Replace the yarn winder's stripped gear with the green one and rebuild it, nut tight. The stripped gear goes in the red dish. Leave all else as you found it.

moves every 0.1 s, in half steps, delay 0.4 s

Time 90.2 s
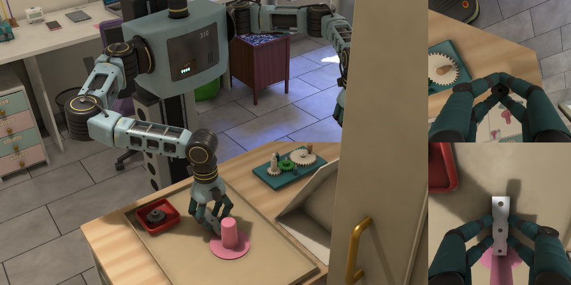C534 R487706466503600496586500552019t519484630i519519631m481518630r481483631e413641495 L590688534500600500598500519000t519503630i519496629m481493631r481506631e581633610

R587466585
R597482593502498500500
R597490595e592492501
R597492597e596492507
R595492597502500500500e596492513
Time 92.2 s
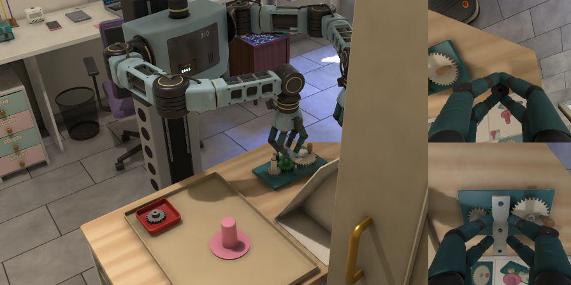C534 R542694520500600499585500553019t519484631i519519631m481518630r481483631e467637507 L590688534500600500598500519000t519503630i519496629m481493631r481506631e581633611

hold
hold
R494500500500496500500
R492504500502494500500
R492508500
R494510500
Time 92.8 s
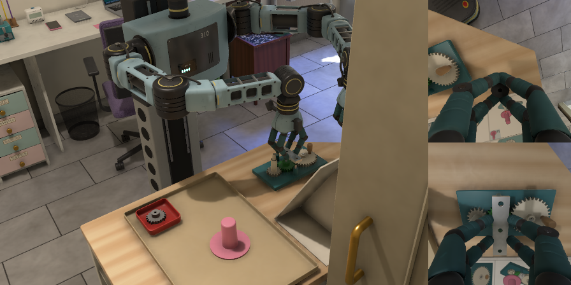C534 R542694520500600499585500553019t519484631i519519631m481518630r481483631e466637507 L590688534500600500598500519000t519503630i519496629m481493631r481506631e581633611

R496510500
R496510500
R498512500
R498512500
R498512500
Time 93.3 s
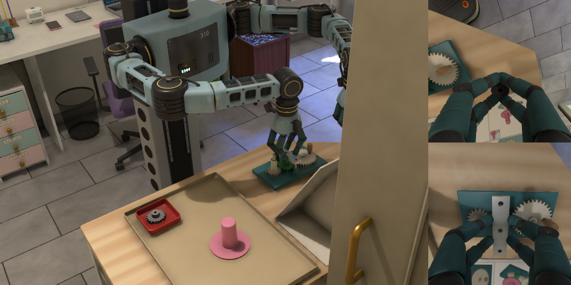C534 R542696519500600500584500555019t519484631i519519631m481518630r481483631e466638506 L590688534500600500598500519000t519503630i519496629m481493631r481506631e581633611

R496512502
R496512502
R496512502
R498512500
R498510500
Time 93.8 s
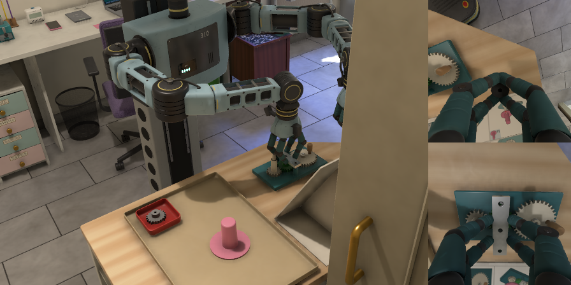C534 R542698519500600500584500555019t519484631i519519631m481518630r481483631e466639506 L590688534500600500598500519000t519503630i519496629m481493631r481506631e581633611

hold
R498498500
hold
hold
hold
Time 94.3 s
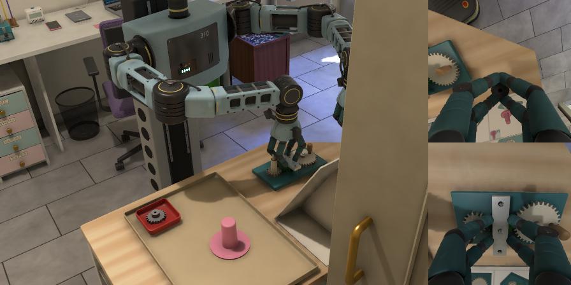C534 R541701519500600500584500555019t519484631i519519631m481518630r481483631e466640506 L590688534500600500598500519000t519503630i519496629m481493631r481506631e581633611

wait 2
Rt500504499i500493498m500493498r500506498
Rt500501500i500499500m500499500r500501500
R496500502t500498500i500502500m500502500r500498500
Rt500496500i500504500m500504500r500496500
Rt500492500i500507500m500507500r500493500
Rt500492500i500507500m500507500r500493500
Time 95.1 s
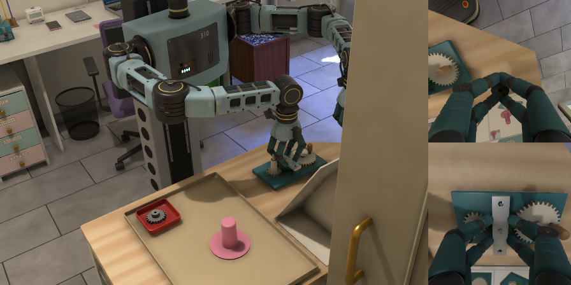C534 R542701519500600500584500555020t519483631i519520631m481519631r481482631e466640506 L590688534500600500598500519000t519503630i519496629m481493631r481506631e581633611

Ri500503500m500504500
hold
R498488500
R498466500
R496438498
R494412496
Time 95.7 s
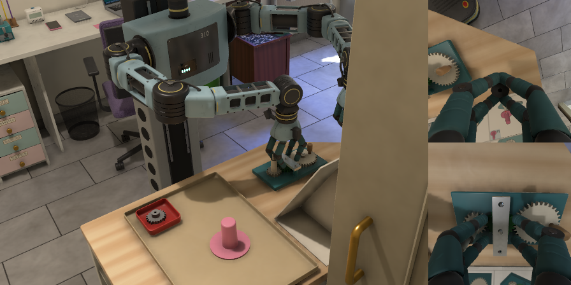C534 R541701519500600500584500555036t519475631i519527631m481526631r481475631e466640506 L590688534500600500598500519000t519503630i519496629m481493631r481506631e581633611

R483408477 L488498500500498500500
R462426445 L468498493500490500500
R443452416 L443496484500482500500
R432478398 L417496473500474500500
R428492391 L397494468500470500500
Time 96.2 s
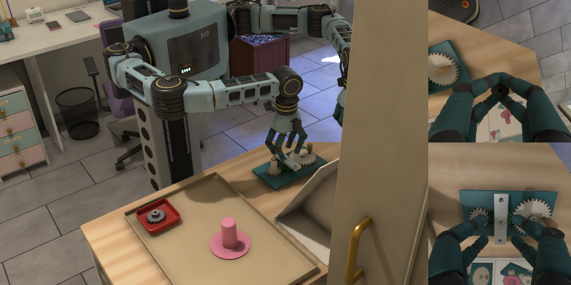C534 R541692519501600500584499555036t519474631i519526631m481526631r481474631e465636506 L590688534500600500598500519000t519503630i519496629m481493631r481506631e581633611

R428498389498500502500 L385496466500466500500t499496499i500507497m500509496r500490496
R428498391 L379496466500464500500t499495498i500508496m500511495r500489495
R428498391 L377496466500462500500i500509496
R428498391 L379496466500462502500m500512495r500488495
R428500391 L383500468498462502500
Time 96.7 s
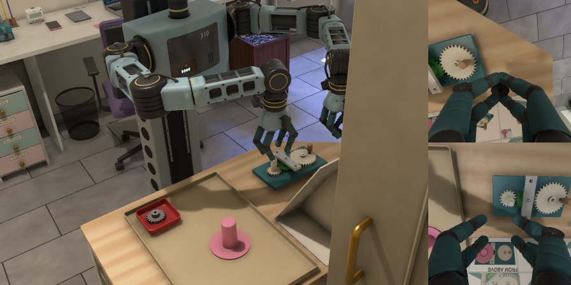C534 R530682501501600501584499555036t519474631i519526631m481526631r481474631e453632499 L577688530500600500595500532000t519503630i519496629m481493631r481506631e579633607

R428500391 L401510473498468502500
R428500393 L429528481500480500500
R432500398 L460540491500490500500
R437502404 L482538497i500507497m500510495r500490495
R447510420 L496526502t499497499i500505498m500508496r500492496
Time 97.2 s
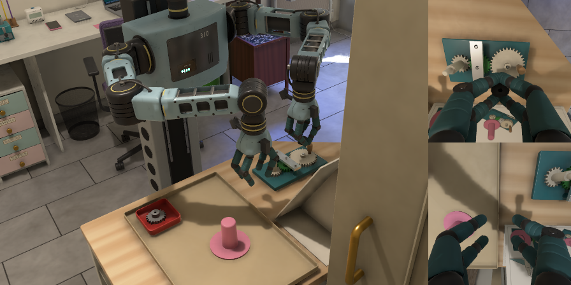C534 R514682476500600500584500555036t519474631i519526631m481526631r481474631e440633495 L551687522501600500582499558000t519503630i519496629m481494631r481506631e572632595

R464522445 L500512504
R479526469
Lr500491496
hold
R500500504
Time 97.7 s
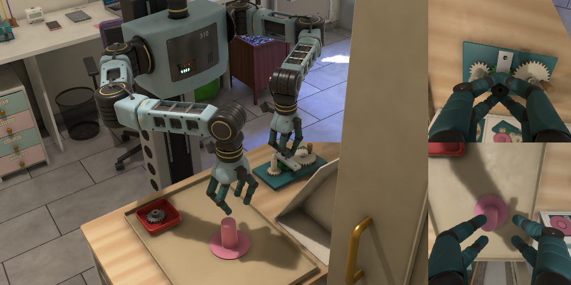C534 R500683453500600501584499555036t519474631i519526631m481526631r481474631e435633494 L541694519501600501576499565000t519503630i519496630m481494631r481506631e568635590

hold
hold
hold
hold
L502500504
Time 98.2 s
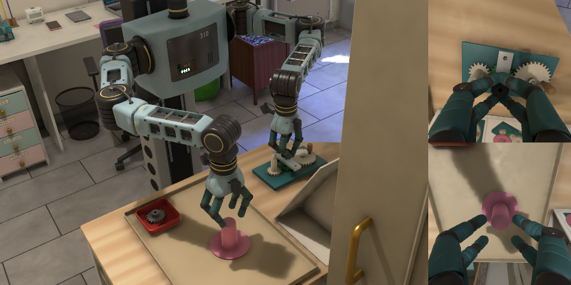C534 R497686449500600500584500555036t519474631i519526631m481526631r481474631e434635494 L541695519501600500576499565000t519503630i519496630m481494631r481506631e568636591

hold
L502500504
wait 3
L502500504500500502500
L502504504
L502508504
L502512502
L502512502
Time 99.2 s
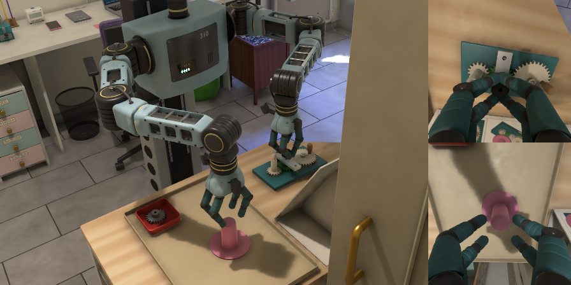C534 R497686449500600500584500555036t519474631i519526631m481526631r481474631e434635494 L541695519500600500576499565000t519503630i519496630m481494631r481506631e569636591

L500514502
L500512504498500500500
L502510502t499496498i500507497m500510496r500490496
L502498502500500500500t499495497i500508496m500511495r500489494
Lr500489495
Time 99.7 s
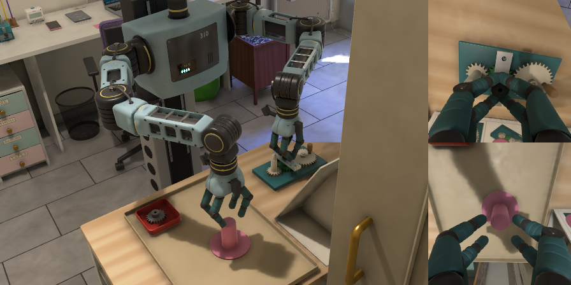C534 R497686449500600500584500555036t519474631i519526631m481526631r481474631e434635494 L542697519500600500576500565000t519503630i519496630m481494631r481506631e569637591

hold
hold
hold
hold
L500500502500546500500i500509495m500512494r500488494
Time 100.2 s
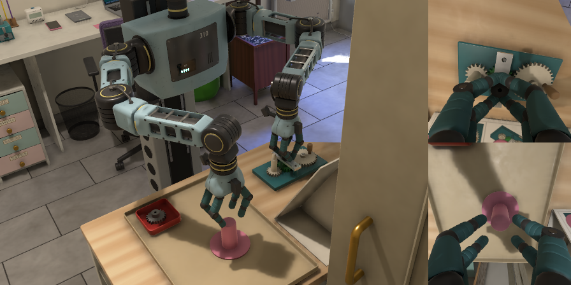C534 R497686449500600500584500555036t519474631i519526631m481526631r481474631e435635494 L542698519500600500576500565000t519503630i519496630m481494631r481505631e569637591

L500500502500592500500
L502500502500626500500t499495498
L502500502500634500500i500509496
L502500502500636500500
L500500502500636500500
L500500502500636500500
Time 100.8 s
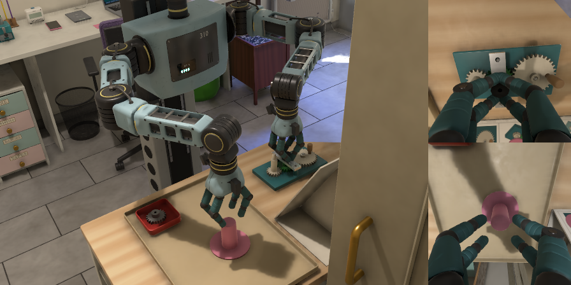C534 R497686449500600500584500555036t519474631i519526631m481526631r481474631e435635494 L542698519500600500593500537000t519502629i519496629m481494631r481506631e569637591

L500500500500636500500
L500500500500636500500
L500500502500636500500
L500500502500636498500
L500500502500636498500
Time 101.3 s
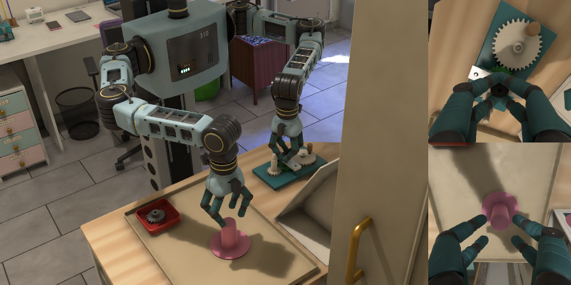C534 R497686449500600500584500555036t519474631i519526631m481526631r481474631e435635494 L542698520500600500585500447000t519502629i519496630m481494631r481505631e569638591

L500500502500636500500
L500500502500636500500
L500500502500636500500
L500500502498634500500
L500500502500634500500
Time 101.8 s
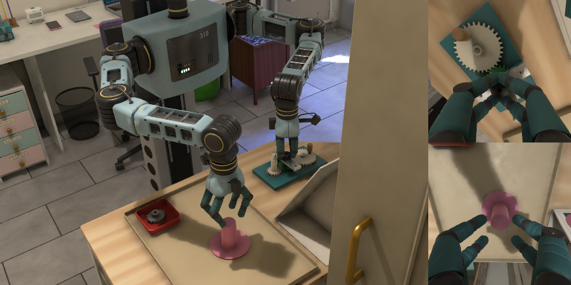C534 R497686449500600500584500555036t519474631i519526631m481526631r481474631e435635494 L542698519500600501486501401000t519502630i519496630m481494631r481505631e569638591

L500500502500636500500
L500500502500636500500
L500500502500636500500
L500500502500636500500
L500500502500636500500
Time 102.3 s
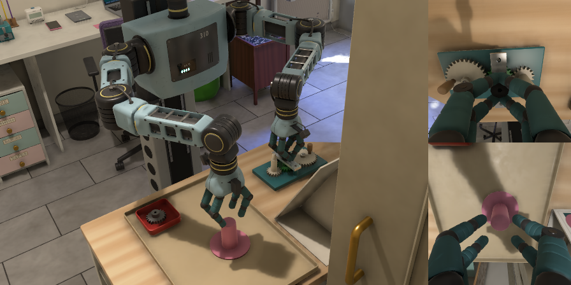C534 R497686449500600500584500555036t519474631i519526631m481526631r481474631e434635494 L542698519500600500412501453000t519502630i519496630m481494631r481505631e569638591

L500500502500636502500
L500500502500636502500
L500500502500636500500
L500500502500628500500
L500500502500588500500
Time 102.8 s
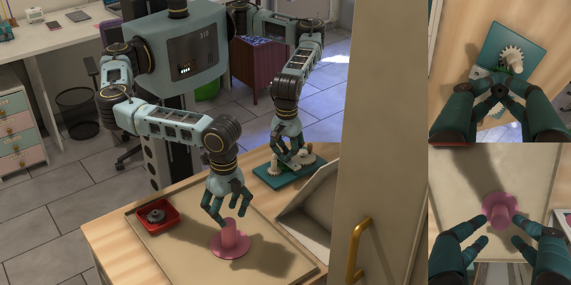C534 R497686449500600500584500555036t519474631i519526631m481526631r481474631e434635494 L542698519501600500421501562000t519502630i519496630m481494631r481506631e569638591

L500500502500544500500
hold
Lt499497498i500506497m500508496r500491496
Lt499497499m500508497
hold
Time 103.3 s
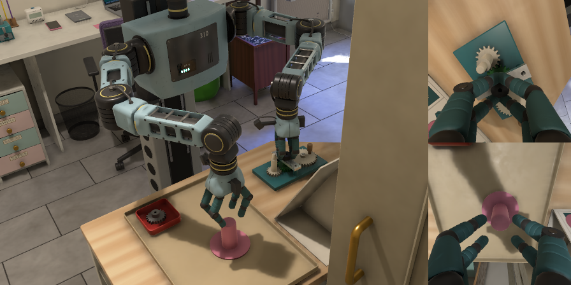C534 R497686449500600500584500555036t519474631i519526631m481526631r481474631e434635494 L542698519500600500495500600000t519502630i519496630m481494631r481506631e569638591

Lt499501500i500502499m500504498r500495498
Lt499507500i500495500m500497499r500503499
Lt499511501i500490501m500493500r500507500
Lt499511501i500490501m500492500r500508500
Lt500509502i500490502m500492501r500509501
Lt500506501m500496501r500507501
Lt500501500i500499500m500499500r500503500
L500496504500498500500t500499500r500499500
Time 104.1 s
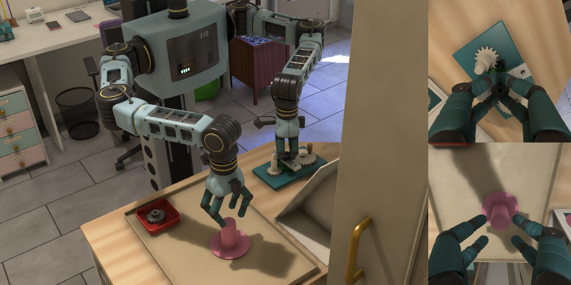C534 R497686449500600500584500555036t519474631i519526631m481526631r481474631e434635494 L542698519500600500501500600000t519505630i519495630m481493630r481507631e569638591

L502488502500484500500m500501500
L502478502500464500500
L502480502498428500500t500499500
L502488504498396500500
L502496504500374500500e500494498
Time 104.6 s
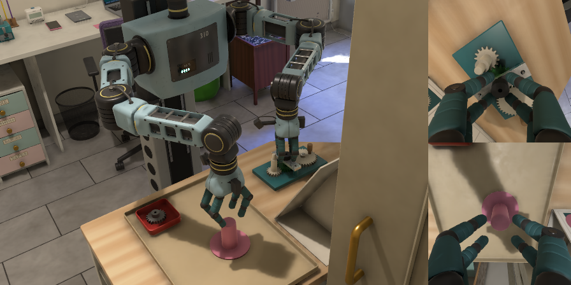C534 R497686449500600500584500555036t519474631i519526631m481526631r481474631e434635494 L542698519500600500500500600014t519516631i519485631m481485631r481516631e569638591

L500500504500366500500
L500500502500364500500
L498500502498364500500
L500498502498364500500
L500498504498364500500
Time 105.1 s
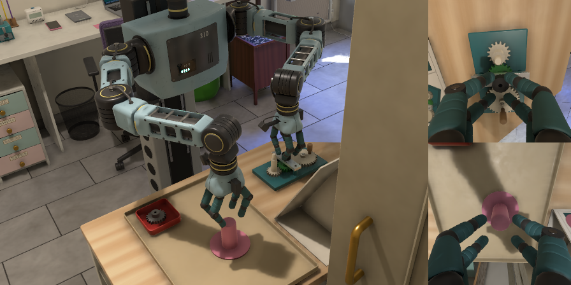C534 R497686449500600500584500555036t519474631i519526631m481526631r481474631e434635494 L542695519500600500445501584012t519514631i519485631m481486631r481514631e569637591

L500498504500366500500
L500500504500366500500
L500500502500364500500
L500498502500364500500
L500498502500364500500e498496496
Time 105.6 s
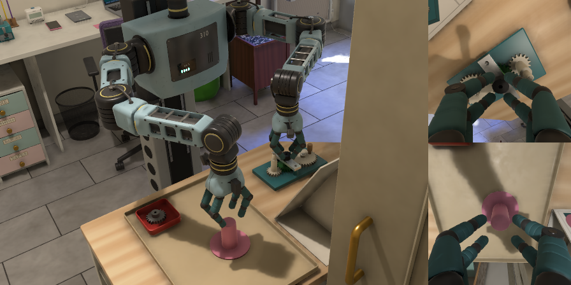C534 R497686449500600500584500555036t519474631i519526631m481526631r481474631e434634494 L542695519501600500400501494012t519514631i519485631m481486631r481514631e569636591

L500498504500364500500
L500500504498364500500
L500500502500364500500
L500500502500366500500
L500498502500366500500
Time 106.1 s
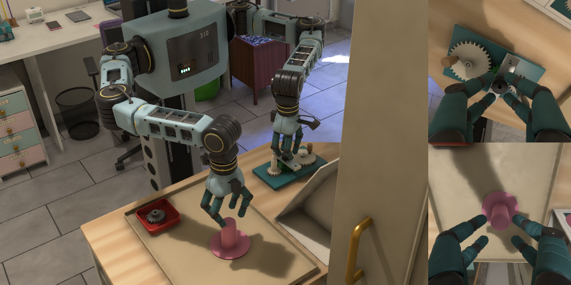C534 R497686449500600500584500555036t519474631i519526631m481526631r481474631e434634494 L542695519500600501445501416012t519514631i519485631m481486631r481514631e569636591

L500498502500364500500
L500498504500364500500
L500498504500364500500
Re508502500 L500500504500364500500e498494498
L500500502500364500500
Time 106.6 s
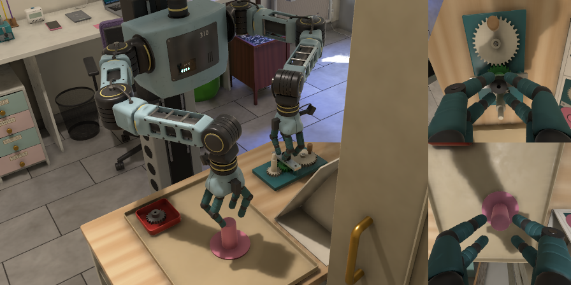C534 R497686449500600500584500555036t519474631i519526631m481526631r481474631e434634494 L542695519500600500554501416012t519514631i519485631m481486631r481514631e569636591

L500500502500370500500
L500508502500396500500
L500516504500426500500
L500514504500460500500
hold
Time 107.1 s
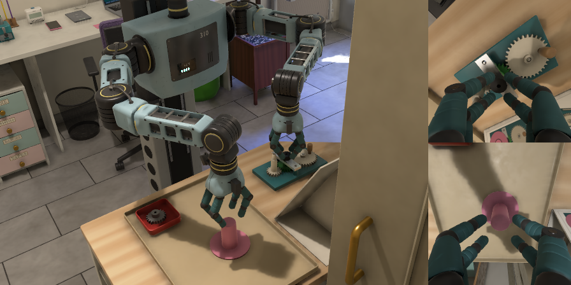C534 R497686449500600500584500555036t519474631i519526631m481526631r481474631e434634494 L542695519500600500600500505012t519514631i519486631m481486631r481514631e569635591

hold
L500500502
hold
Lt500495500i500505500m500505500r500495500
hold
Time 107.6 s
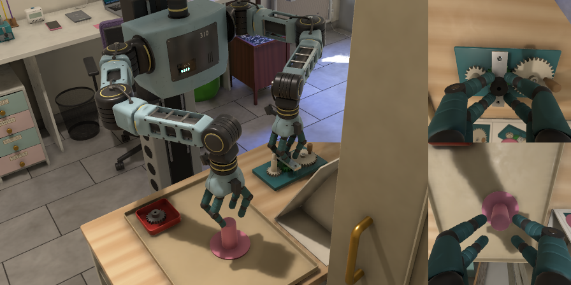C534 R497686449500600500584500555036t519474631i519526631m481526631r481474631e434634494 L542698519500600500584500555012t519514631i519486631m481486631r481514631e569636591

Lt500494500m500505500r500495500
Lt500500499i500499500m500505500r500495500
Lm500505500r500495500
Lt500497499i500502499m500501500r500499500
Lt500493498i500508497m500504497r500496497
Li500509497m500506497r500495497
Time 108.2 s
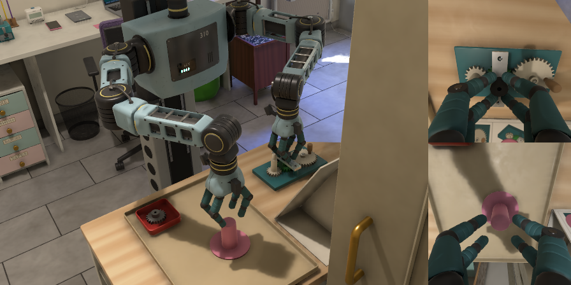C534 R497686449500600500584500555036t519474631i519526631m481526631r481474631e434634494 L542698519500600500583500555006t519510632i519488632m481491631r481509631e569636591

L500498504500506500500i500507498m500504498r500496498
L500498502500544500500i500507497m500505498r500496498
L502498502500588500500t500495498i500508497m500506497r500494497
L500498502500618500500i500508497m500507497
L500498502500630500500t499495498i500509496m500508496r500492496
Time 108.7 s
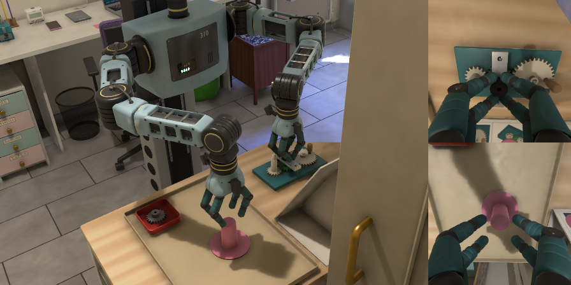C534 R497686449500600500584500555036t519474631i519526631m481526631r481474631e434634494 L542698519500600500584500555002t519508631i519489631m481493630r481507630e569636591

L500498502500632500500t499495498i500510496m500509496r500491496
L500498502500632500500t499494497i500511495m500510495r500490495
L500498502500632500500
L500498504500634500500r500491496
L502498504500634500500i500510496
